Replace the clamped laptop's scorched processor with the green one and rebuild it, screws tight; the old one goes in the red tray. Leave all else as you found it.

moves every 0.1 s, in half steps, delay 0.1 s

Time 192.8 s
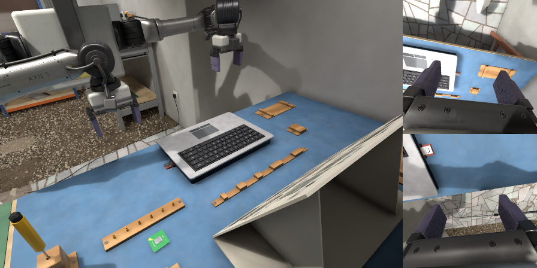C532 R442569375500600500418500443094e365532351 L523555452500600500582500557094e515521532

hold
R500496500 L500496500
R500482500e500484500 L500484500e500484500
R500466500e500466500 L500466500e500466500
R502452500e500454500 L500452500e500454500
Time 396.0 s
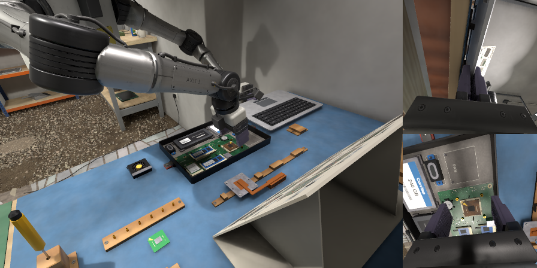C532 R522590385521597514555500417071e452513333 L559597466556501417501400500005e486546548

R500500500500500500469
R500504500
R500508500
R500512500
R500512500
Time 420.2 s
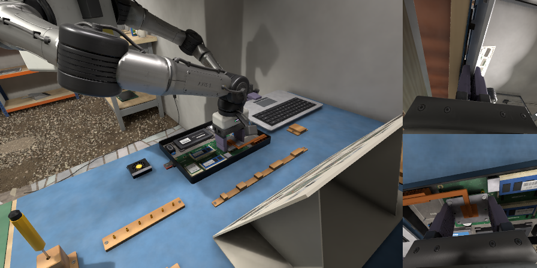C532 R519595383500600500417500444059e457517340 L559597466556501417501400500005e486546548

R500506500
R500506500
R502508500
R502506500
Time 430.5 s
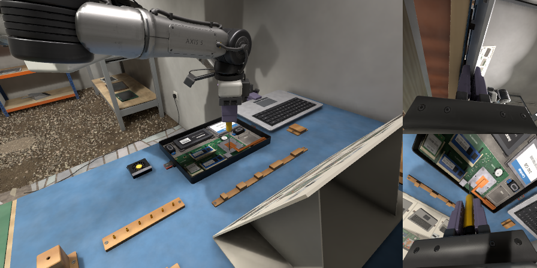C532 R517568375500600500513500599016e451502331 L559597466556501417501400500005e486546548

R500506502500624500500
R500506500500624500500e500502500
R500506500500624500500
R502506500500624500500
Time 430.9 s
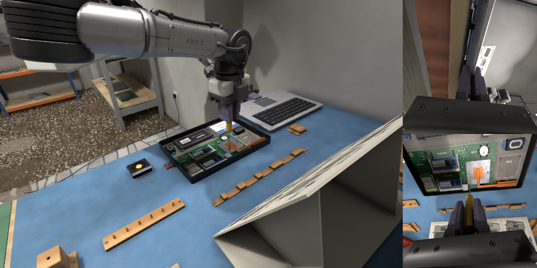C532 R517568375500600500590500544016e452502331 L559597466556501417501400500005e486546548

R500506500500626500500e500498500
R500506500500626500500
R500506500500624500500
R500506500500624500500e504498502
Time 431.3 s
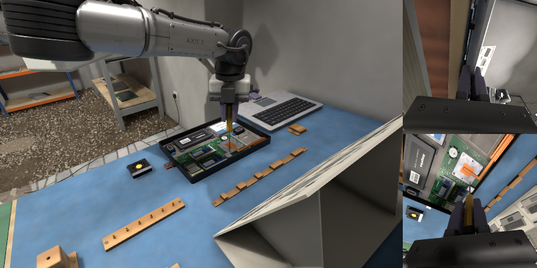C532 R518568375500600500594500467016e452501331 L559597466556501417501400500005e486546548

R500506498500624500500
R500506498500624500500
R498506500500624500500e502500500
R498506500500624500500
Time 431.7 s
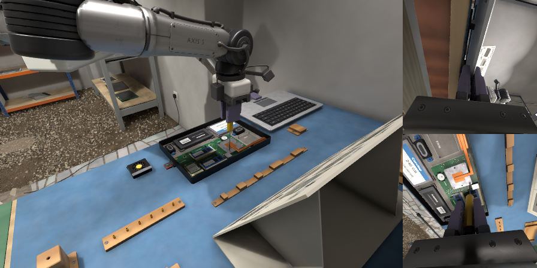C532 R518568375500600500534500406016e452501331 L559597466556501417501400500005e486546548

R498506500500624500500
R498506500500624500500e502502500
R498506500500624500500
R498506500500624500500e500498498
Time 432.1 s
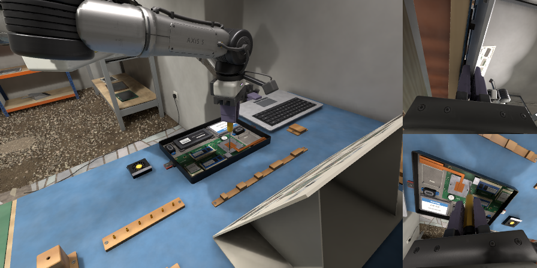C532 R518568375500600500448500415016e452501331 L559597466556501417501400500005e486546548

R498506500500624500500
R496506500500624500500e500498498
R496506500500616500500
R498506500500574498500
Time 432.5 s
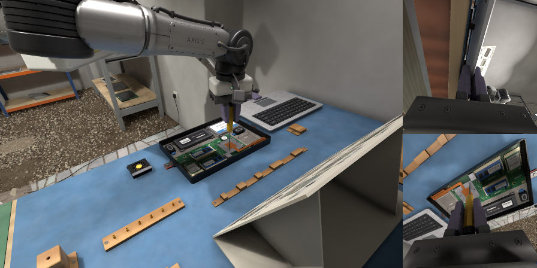C532 R518568375500600499401500487016e452500332 L559597466556501417501400500005e486546547

R498506502500530500500
hold
hold
R498500500
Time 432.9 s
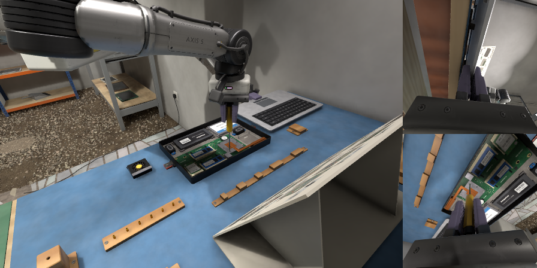C532 R517568375500600499402500521016e452500331 L559597466556501417501400500005e486546547

R498494500502492500500
R500492498500450500500e500492500
R502494500500406500500e504494504
R504498500500382500500
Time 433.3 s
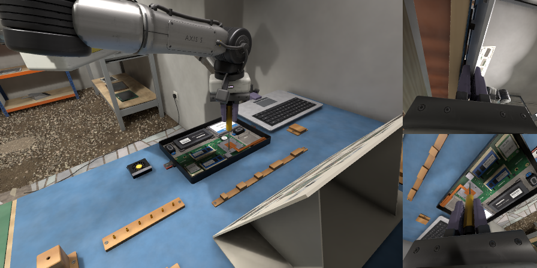C532 R517567374500600500400500496016e451500331 L559597466556501417501400500005e486546547

R502502500500378500500
R502500500500378500500e502502504
R502500502500378500500
R502498502500376500500
